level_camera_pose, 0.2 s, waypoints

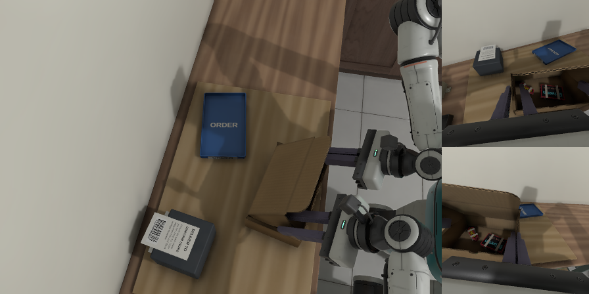R 182 820 401, -78 52 35, 42 1 91, 2. L 102 801 227, -67 68 29, 39 -1 92, 24. Base. Camera 917, -5 89 46, 100 5 0
R546705350422552535542501591002 L525700307433568529539499592024 B500500500

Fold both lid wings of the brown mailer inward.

R546705350422551535542501591000 L525700307433568529539499592025
